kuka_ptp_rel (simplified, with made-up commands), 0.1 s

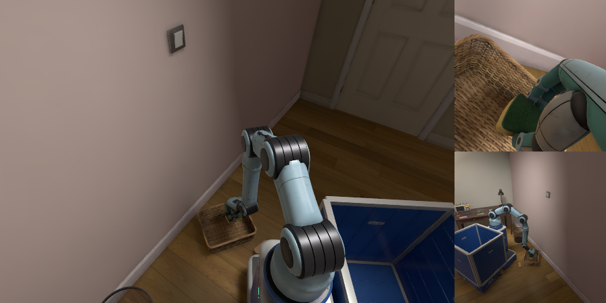R joints 74 65 47 73 -15 -41 -2, 451 -514 147, 0 0 -100, 53 -85 0, 38, tips 18 23 149, 25 80 150, 5 79 149, -15 75 145, -33 75 130. Camera 450 309 1460, 3 -72 -70, -100 -6 1

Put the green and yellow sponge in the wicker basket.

PTP_REL {A1 -0.02, A2 2.97, A3 -0.67, A4 -2.55, A5 -0.06, A6 0.23, A7 0.10}
GRIP(23.1)
